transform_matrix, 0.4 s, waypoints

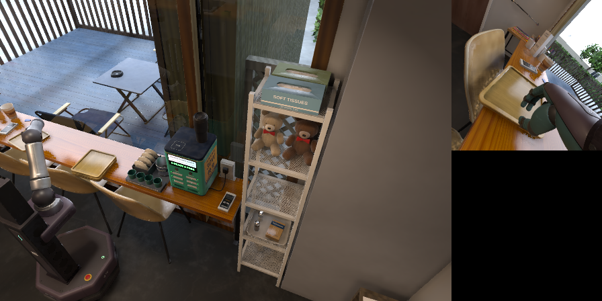R 480 560 66, 4 20 -98, 18 96 20, 18, tips 15 31 124, 24 63 125, 7 63 125, -10 40 66, -21 39 59. Base. Camera -531 -1359 1474, 68 26 -68, 36 -93 0
matrix: -0.984 0.176 0.037 0.480 0.179 0.963 0.201 0.560 0.000 0.204 -0.979 0.066; gripper: 0.018; thumb: 0.015 0.031 0.124; index: 0.024 0.063 0.125; middle: 0.007 0.063 0.125; ring: -0.010 0.040 0.066; little: -0.021 0.039 0.059
base: 0.000 0.000 0.000

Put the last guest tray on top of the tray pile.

matrix: -0.984 0.176 0.037 0.481 0.179 0.963 0.202 0.560 0.000 0.205 -0.979 0.018; index: 0.024 0.064 0.125
